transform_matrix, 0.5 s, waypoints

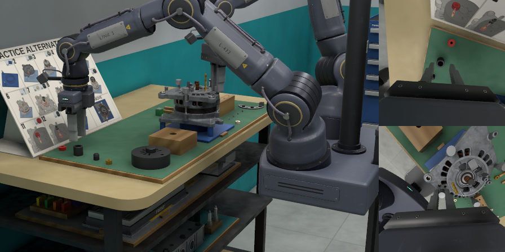R 351 11 151, 0 0 -100, 85 -53 0, 15. L 590 348 67, 0 0 -100, 20 -98 0, 38. Base. Camera -387 1596 547, 44 -85 -28, -89 -46 1
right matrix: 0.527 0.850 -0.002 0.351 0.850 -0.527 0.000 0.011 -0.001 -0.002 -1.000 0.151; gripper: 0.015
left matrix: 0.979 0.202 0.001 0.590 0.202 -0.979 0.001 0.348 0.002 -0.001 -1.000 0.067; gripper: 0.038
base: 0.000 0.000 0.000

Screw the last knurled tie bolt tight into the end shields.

right matrix: 0.816 0.578 0.004 0.351 0.578 -0.816 0.001 0.011 0.004 0.002 -1.000 0.152; gripper: 0.030
left matrix: 0.979 0.202 0.001 0.590 0.202 -0.979 0.002 0.348 0.002 -0.001 -1.000 0.067
